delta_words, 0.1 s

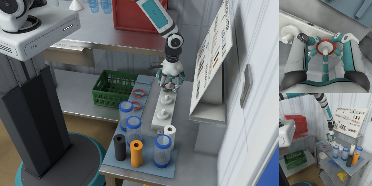R 142 755 941, 0 100 0, 70 0 71, 54, tips 0 -34 146, 35 -11 146, 21 29 146, -20 28 146, -32 -11 146. Base. Camera 807, 0 65 76, 100 1 0

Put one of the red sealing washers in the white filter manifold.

R down 4 close 15t500509497i489503497m493490496r506491496l511503496 B500500500
